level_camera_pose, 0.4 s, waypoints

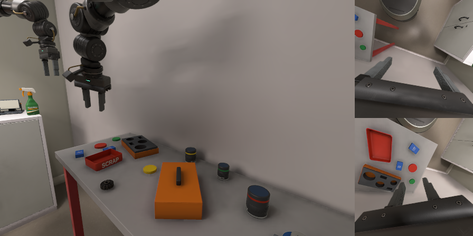R -311 99 633, -16 94 29, -97 -21 13, 46. L -651 -27 902, 0 100 0, -82 0 57, 110. Base. Camera 289, 0 22 98, 100 -1 0
R422525408484594529403479513046 L337493476500600500418500557110 B500500500

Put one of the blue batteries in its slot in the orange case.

R411545398468577555407483468046
